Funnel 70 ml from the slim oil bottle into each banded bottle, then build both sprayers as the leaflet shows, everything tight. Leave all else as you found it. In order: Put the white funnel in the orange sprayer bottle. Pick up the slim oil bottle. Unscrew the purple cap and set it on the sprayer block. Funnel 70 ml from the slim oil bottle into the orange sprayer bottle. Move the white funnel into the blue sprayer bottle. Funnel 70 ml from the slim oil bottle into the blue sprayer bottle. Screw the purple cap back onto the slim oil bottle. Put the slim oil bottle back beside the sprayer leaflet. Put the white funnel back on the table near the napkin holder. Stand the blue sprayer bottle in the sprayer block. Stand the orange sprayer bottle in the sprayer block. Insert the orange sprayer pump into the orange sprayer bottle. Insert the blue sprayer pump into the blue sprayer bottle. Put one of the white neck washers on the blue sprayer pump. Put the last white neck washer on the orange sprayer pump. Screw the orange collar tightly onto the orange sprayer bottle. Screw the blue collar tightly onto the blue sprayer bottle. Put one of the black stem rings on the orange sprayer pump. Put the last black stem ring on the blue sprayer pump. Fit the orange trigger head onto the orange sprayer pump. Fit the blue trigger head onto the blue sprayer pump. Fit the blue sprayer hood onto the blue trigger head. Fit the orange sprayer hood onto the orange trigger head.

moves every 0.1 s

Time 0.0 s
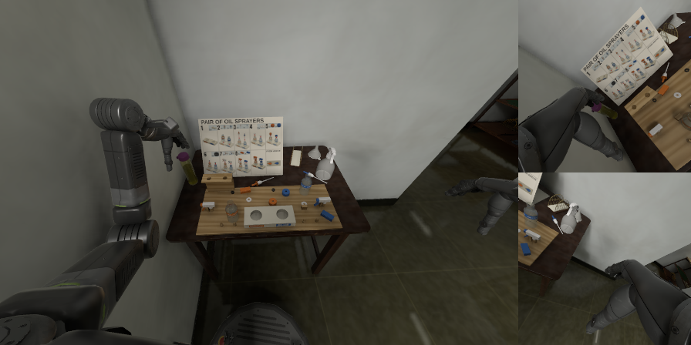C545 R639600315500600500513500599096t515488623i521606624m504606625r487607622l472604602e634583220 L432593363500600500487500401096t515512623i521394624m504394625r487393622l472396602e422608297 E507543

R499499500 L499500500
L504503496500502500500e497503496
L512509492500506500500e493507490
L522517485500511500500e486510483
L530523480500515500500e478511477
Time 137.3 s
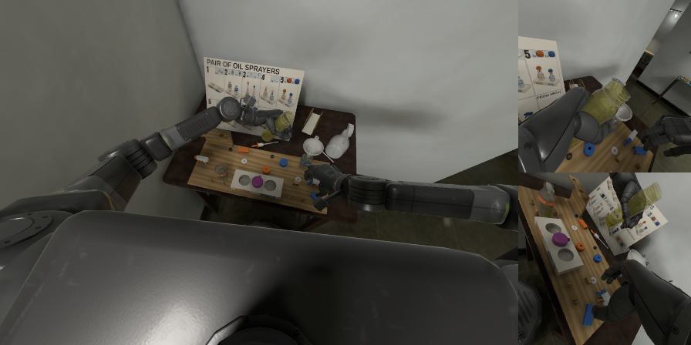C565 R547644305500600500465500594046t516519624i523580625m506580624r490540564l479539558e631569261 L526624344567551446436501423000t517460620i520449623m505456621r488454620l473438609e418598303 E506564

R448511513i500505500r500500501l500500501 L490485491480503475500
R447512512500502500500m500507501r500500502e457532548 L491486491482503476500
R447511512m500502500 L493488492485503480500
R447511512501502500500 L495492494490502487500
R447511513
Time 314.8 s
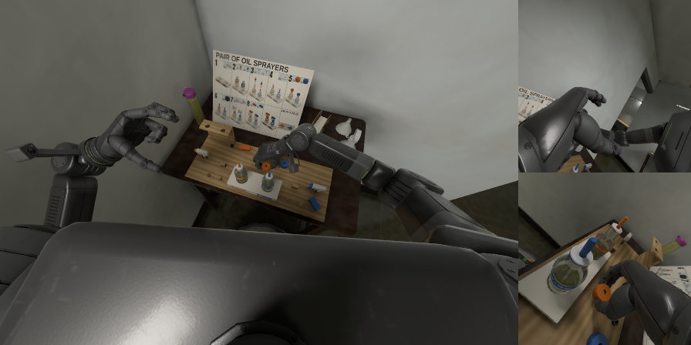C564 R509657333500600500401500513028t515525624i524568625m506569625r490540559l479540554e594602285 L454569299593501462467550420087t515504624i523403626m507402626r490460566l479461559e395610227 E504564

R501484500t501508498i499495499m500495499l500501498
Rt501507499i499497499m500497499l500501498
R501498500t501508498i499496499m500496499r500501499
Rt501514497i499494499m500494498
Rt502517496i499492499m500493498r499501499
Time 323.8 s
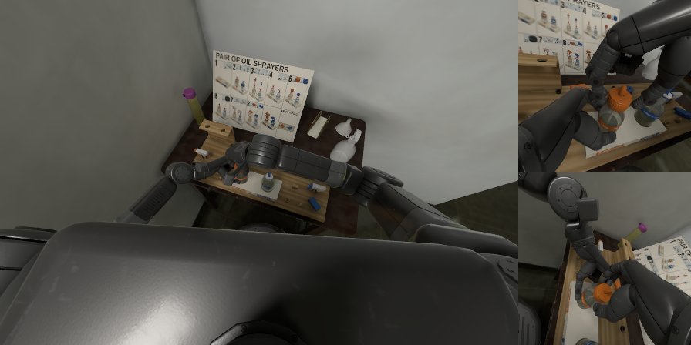C564 R484637321502600500423501563041t515519624i524575625m506575625r490540565l478539559e576607289 L482655322571567476468500405040t515482625i524428626m507427626r490457556l478458551e401616244 E504564

R501498501499444501500
R502498502499445502500
R502498502499445502500
R501499502499445501500
R500499501499445501500
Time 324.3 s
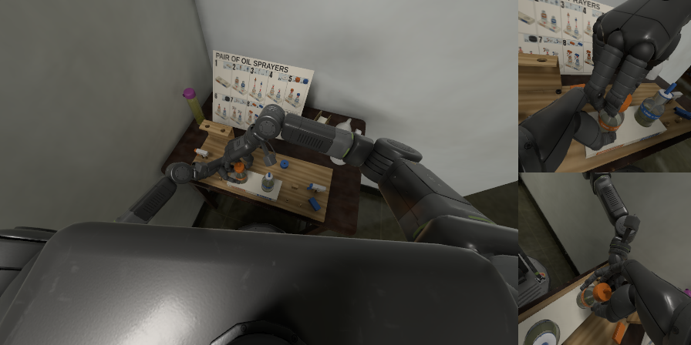C564 R484637321501600500403501476041t515519624i524575625m506575625r490540566l478539560e579592301 L482655322571567476468500405040t515482625i524428626m507428626r490457556l478458551e401616244 E504564

R500499500499445501500
R500498500499444501500
R500498500500442501500
R500499500500442500500e445477515
R500499500500443500500e444472513
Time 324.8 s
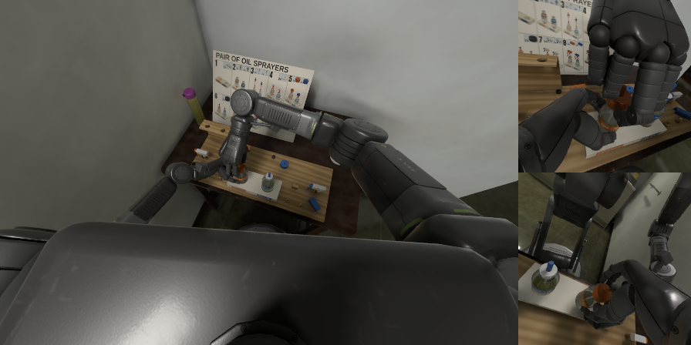C564 R484637321500600500464500407041t515519624i524575625m506575625r490540566l478539560e558584308 L482655322571567476468500405040t515482625i524428626m507428626r490457556l478458551e401616244 E504564

R500499500500443499500t500501500
R501499500500443499500t500508499i499497500m500496499r500500499l501500499
R501499500500446499500t500501500i499500500m500499500r500500501l501500500
R501499500500454500500t500509499i500495499m500496499r500500499l500500499e465486497
R501499500500466500500t500501500i501497500m500498500r500500501l500500501
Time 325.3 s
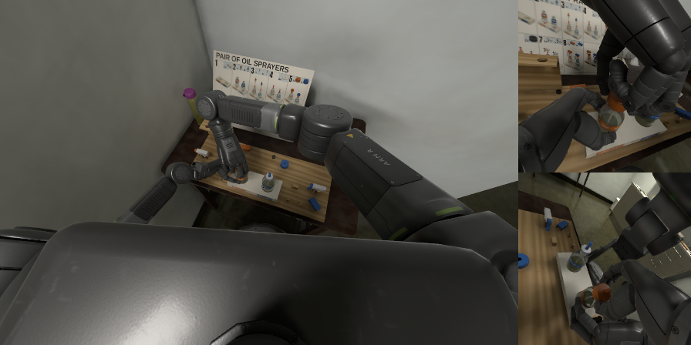C564 R484636322500600499547499412032t515524624i523572625m506572625r490540565l479539559e536575309 L483655322571567476468500405040t515482625i524428626m507428626r490457556l478458551e401616244 E504564

R501499500501482499500t500503500i501496500m500496500
R501499500501493499500t500502500i500499500m500499500
Rt501518495i499493498m500493497r500500498l500500498
R501500500500500500500t503532489i498486496m500487495r500500497l501500497
Rt503535486i498483495m500484494
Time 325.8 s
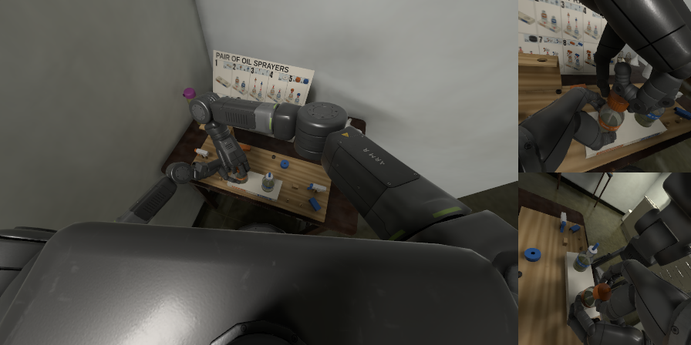C564 R484636322501600500556499417028t516527624i524570625m506570624r490540564l479539558e533573309 L483655322571567476468500405040t515482625i524428626m507428626r490457556l478458551e401616244 E504564

R501499499500504500500i498483495m500483494r500500497l501501497
R501499499500514500500t503532487r500500497
R502499499500527500500t503530489i497485496m499484495l500500498
R502500500500542500500t503526491i497487497m499486496r500500497l500500498
R502500499501551501500t503522493i498489498m499489497l500500498e541513505
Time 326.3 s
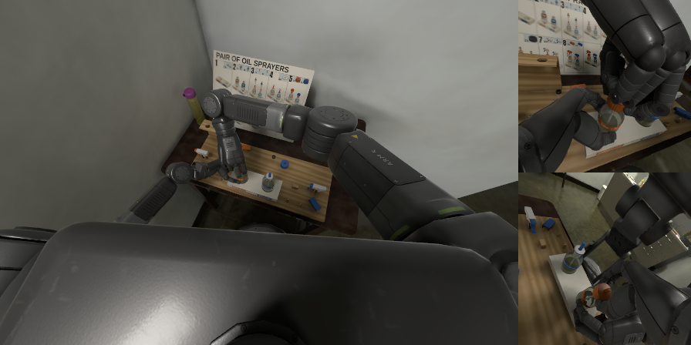C564 R484636322501600500518499402028t515527624i524570625m506570625r490540560l479540554e539576309 L483655322571567476468500405040t515482625i524428626m508428626r490457556l478458551e401616244 E504564

R502500499500556501500t502517495i499492498m500491497r500501497l500501498
R502500499500557501500t501513497i499494499m500493498r500501497l500501498
R501500499500558500500t501509498i499495499m500495499l500501498e556517494
R501500499500557500500t501510498r500501498
R501500499500557501500t501512497m500494498l500501499
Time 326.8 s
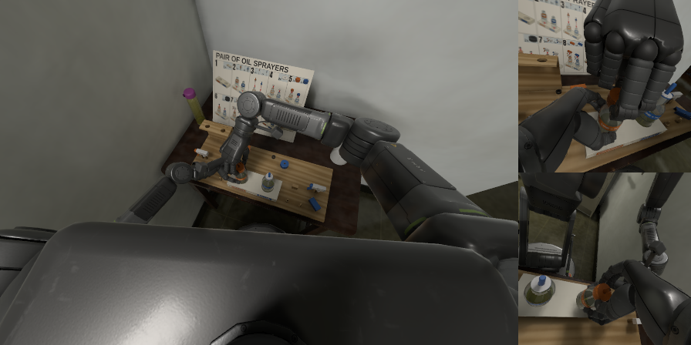C564 R484637321501600499429500429029t515526624i524570625m506570625r490542556l478541551e564583308 L482655322571567476468500405040t515482625i524428626m507428626r490457556l478458551e401616244 E504564

R501500499501556501500t502516496i499493499m500493498r500502499e549510487
R500500498501554501500t502517495i499492498m500492497
R500500498500552501500e531512484
R500500499500552501500
R500500499500551500500t502518495
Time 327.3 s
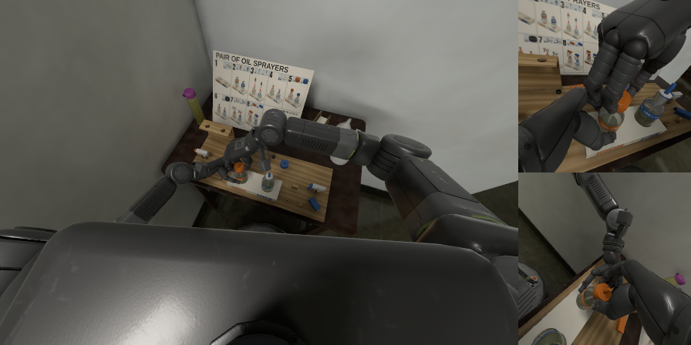C564 R484637321500600500401500511028t516526624i524569625m506570625r490543556l478542551e582589301 L482655322571567476468500405040t515482625i524428626m507428626r490457556l478458551e401616244 E504564

R500500499500552500500t502519495i498491498m500491498
R500500499500554500500
R499500500501556500500m500491497
R499500500501558500500t502518495i499492498
R500500501501558500500
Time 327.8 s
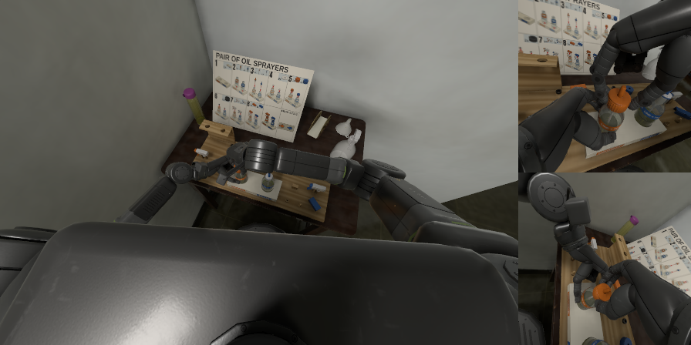C564 R484637321499600500449500586028t515526624i524569625m506569625r490543556l478542551e576603293 L482655322571567476468500405040t515482625i524428626m507428626r490457556l478458551e401616244 E504564

R500500501500558499500t502517495m500493497
R500500501500551499500
R500500500500541499500
R501500500500526499500
R502500500500512498500t502519494i498491498m500492498
